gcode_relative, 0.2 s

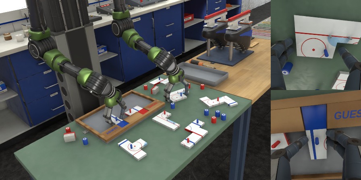R 336 -106 26, 1 0 -100, -1 -100 0, 38, tips 0 -26 145, 12 30 147, -12 30 146. L 419 253 17, 0 0 -100, 33 94 0, 103, tips 0 61 145, 12 -60 147, -12 -60 147. Base. Camera 1170 -701 693, -67 59 -46, 70 71 -10

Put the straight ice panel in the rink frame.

T1 G91 G1 X0.0 Y0.5 Z-0.8 A0.0 B0.0 C0.0 S24.6
T1 M100 (thumb) 0.0 -18.7 7.5
T1 M100 (index) 0.0 16.5 4.6
T1 M100 (middle) 0.0 17.0 4.9
T2 G91 G1 X0.8 Y0.0 Z-1.0 A0.0 B0.0 C0.0 S93.7
T2 M100 (thumb) 0.0 -6.3 0.1
T2 M100 (index) 0.0 4.4 0.1
T2 M100 (middle) 0.0 4.4 0.1
